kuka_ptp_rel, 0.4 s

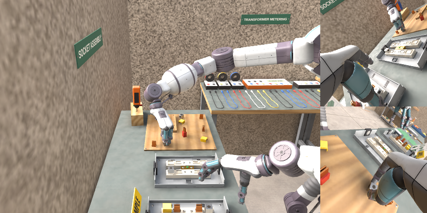R joints 96 26 -96 60 124 -73 -93, 779 -78 884, 0 -1 -100, -45 89 -1, 7, tips 21 37 153, 24 76 155, 9 54 90. L joints 62 89 -70 131 25 -26 49, 557 345 971, 31 -4 -95, -84 45 -30, 119, tips 21 14 152, 30 -130 154, 6 -130 154. Torso joints 514. Base. Camera 698 1068 1592, 9 -91 -41, -100 -9 -1

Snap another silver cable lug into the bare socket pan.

R: PTP_REL {A1 2.75, A2 0.70, A3 -0.05, A4 6.18, A5 -0.52, A6 4.36, A7 10.51}
R: GRIP(0.0)
R: SET_middle({middle_x 0.1, middle_y 0.0, middle_z -5.5})
L: PTP_REL {A1 -0.12, A2 -0.04, A3 -0.12, A4 -0.19, A5 -0.10, A6 0.20, A7 0.05}
